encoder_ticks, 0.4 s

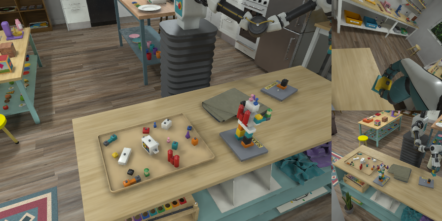R joints 50 50 67 22 -88 21, 495 -665 387, 0 2 -100, 70 -71 -1, 24, tips 16 26 125, 24 65 126, 6 66 125, -10 43 56, -22 42 51. Torso joints 453. Base. Camera -626 -1477 833, 22 75 -62, 96 -29 -1
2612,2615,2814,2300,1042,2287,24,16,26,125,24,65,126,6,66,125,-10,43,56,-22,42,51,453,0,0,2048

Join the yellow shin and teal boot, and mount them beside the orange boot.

2606,2622,2822,2308,1041,2291,9,18,50,117,22,53,122,6,55,121,-10,42,56,-21,42,50,453,70,12,2094
